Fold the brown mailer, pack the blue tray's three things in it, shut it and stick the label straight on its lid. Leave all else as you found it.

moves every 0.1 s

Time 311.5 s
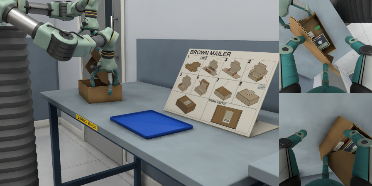C512 R461564586490596525465473590108t500438647i554531647m447531647e430512511 L434521616488599495407487465116t500566647i558466646m443467646e395471671

L464546487498500507500i499502500
L471550490498500506500i499502500e492542501
L480554493e492547497
L490557497e491550494
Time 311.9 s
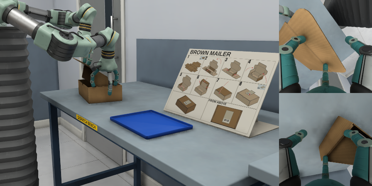C512 R461564586490596525465473590108t500438647i554531647m446531647e430512511 L425537613482598493408481465116t500566647i558468646m443467646e393483672

L500557501501500497500
L509557504503500491500
L515555506506500484500i499500501
L515545506507500483500
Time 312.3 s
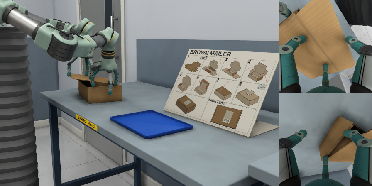C512 R461564586490596525465473590108t500438647i554531647m446531647e430513511 L428553614489599496407489465116t500567646i558469646m443467646e389497670

L511528505i499499501
Rm497499500
Li499498500
hold
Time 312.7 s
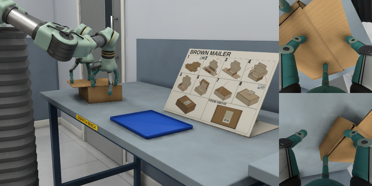C512 R461564586490596525465473590109t500438647i554531647m446531646e430513511 L431560615500600500407500464116t500566646i557468647m443467646e386503670

Ri497494501 Li499498500
Li499498500
L499502500502500494500e496508499
L498504499506500485500
Rm497499501 L498507499510500475500
